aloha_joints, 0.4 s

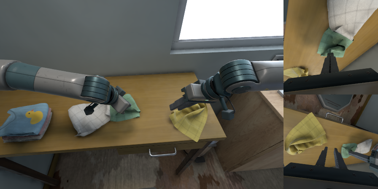R joints 92 61 -99 144 -113 61 -97, 457 -177 957, 30 37 -88, -15 93 34, 28. L joints 86 32 -102 131 -132 70 57, 531 28 900, 41 -30 -86, 75 65 14, 2. Torso joints 700. Base. Head -5 49. Camera 133 -7 1423, 65 -5 -75, -8 -100 0
[1.498, 0.555, -1.785, 2.286, -2.301, 1.222, 0.991, 0.01, 1.606, 1.073, -1.730, 2.521, -1.964, 1.069, -1.701, 0.22, 0.700, 0.000, 0.000, 0.000, -0.081, 0.851]

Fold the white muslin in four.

[1.567, 0.551, -1.861, 2.256, -2.299, 1.112, 0.698, 0.00, 1.607, 1.073, -1.730, 2.521, -1.961, 1.070, -1.701, 0.22, 0.700, 0.000, 0.000, 0.000, -0.082, 0.851]
